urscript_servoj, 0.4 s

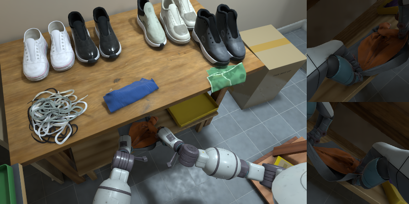R joints 64 16 -52 109 -25 -62 55, 773 82 393, 47 7 -88, 87 11 47, 0, tips 22 46 155, 31 64 155, 6 62 153. L joints 64 51 -33 111 34 -55 28, 781 273 393, 10 -3 -99, -96 24 -10, 0, tips 22 -50 154, 30 -69 155, 6 -66 155. Torso joints 89. Base. Camera 342 345 1495, 50 -25 -83, -43 -90 1
servoj([1.1167, 0.2874, -0.8993, 1.8949, -0.4387, -1.0889, 0.9593]) # right
rq_move(255) # right
set_thumb([0.022, 0.046, 0.155]) # right
set_index([0.031, 0.064, 0.155]) # right
set_middle([0.006, 0.062, 0.153]) # right
servoj([1.1247, 0.8880, -0.5846, 1.9299, 0.5886, -0.9644, 0.4886]) # left
rq_move(255) # left
set_thumb([0.022, -0.050, 0.154]) # left
set_index([0.030, -0.069, 0.155]) # left
set_middle([0.006, -0.066, 0.155]) # left
set_torso([0.089])
set_base([0.000, 0.000, 0.0000])

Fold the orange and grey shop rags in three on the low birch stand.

servoj([1.0304, 0.2981, -0.9115, 1.8650, -0.7855, -0.9130, 1.1618]) # right
rq_move(254) # right
set_thumb([0.024, 0.069, 0.147]) # right
set_index([0.029, 0.049, 0.150]) # right
set_middle([0.006, 0.059, 0.151]) # right
set_thumb([0.024, -0.069, 0.147]) # left
set_index([0.030, -0.057, 0.151]) # left
set_middle([0.006, -0.060, 0.152]) # left
